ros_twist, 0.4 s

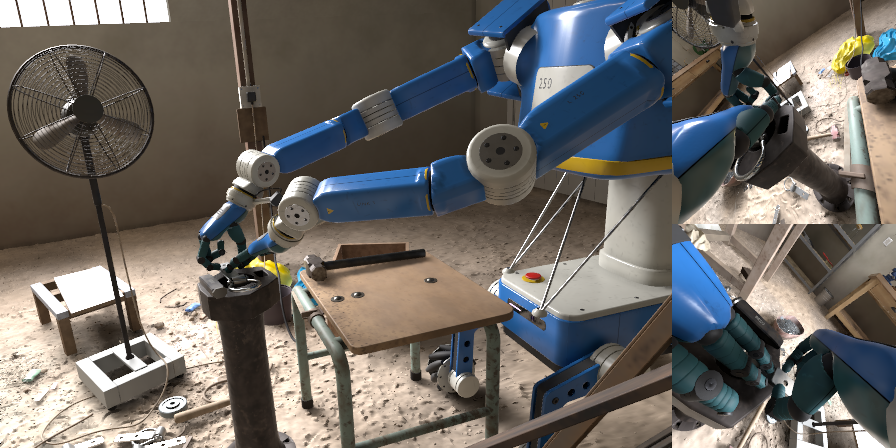R 777 -180 434, 0 0 -100, 97 25 0, 13, tips 17 24 106, 18 60 108, 6 45 65. L 691 -86 417, -2 -11 -99, -65 76 -7, 28, tips 55 -104 74, 26 -141 100, 4 -153 103. Base. Camera 800 842 806, -24 -93 -28, -96 27 -7

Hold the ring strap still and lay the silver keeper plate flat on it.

right_twist: {linear: {x: 0.001, y: 0.001, z: -0.012}, angular: {x: 0.00, y: 0.00, z: 0.02}}
right_gripper: {position: 0.011}
right_thumb: {thumb_x: -0.002, thumb_y: -0.003, thumb_z: 0.002}
right_index: {index_x: -0.001, index_y: 0.006, index_z: 0.003}
right_middle: {middle_x: 0.000, middle_y: 0.000, middle_z: 0.000}
left_twist: {linear: {x: -0.001, y: 0.001, z: 0.001}, angular: {x: 0.00, y: 0.00, z: 0.00}}
left_gripper: {position: 0.027}
left_thumb: {thumb_x: 0.000, thumb_y: 0.000, thumb_z: 0.000}
left_index: {index_x: 0.000, index_y: 0.000, index_z: 0.000}
left_middle: {middle_x: 0.000, middle_y: -0.004, middle_z: -0.005}
cmd_vel: {linear: {x: 0.000, y: 0.000}, angular: {z: 0.000}}
